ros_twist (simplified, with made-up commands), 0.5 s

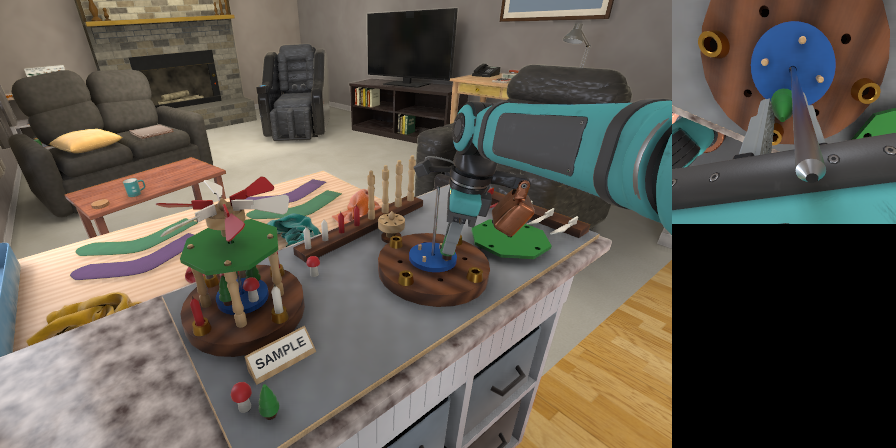R 484 -322 955, 14 8 -99, 50 -86 0, 23. Camera 177 256 1350, 64 -60 -48, -70 -71 -5

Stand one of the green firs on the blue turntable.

twist: {linear: {x: 0.000, y: -0.001, z: -0.009}, angular: {x: 0.00, y: 0.00, z: 0.00}}
gripper: {position: 0.016}
